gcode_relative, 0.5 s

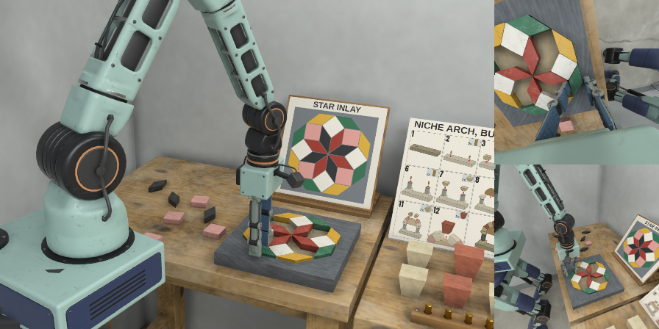R 380 -117 52, 0 1 -100, -98 -19 0, 35. Base. Camera -520 -667 652, 78 51 -37, 55 -83 2

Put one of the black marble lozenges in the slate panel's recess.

G91 G1 X-4.5 Y19.8 Z26.4 A0.0 B0.0 C3.7 S35.1
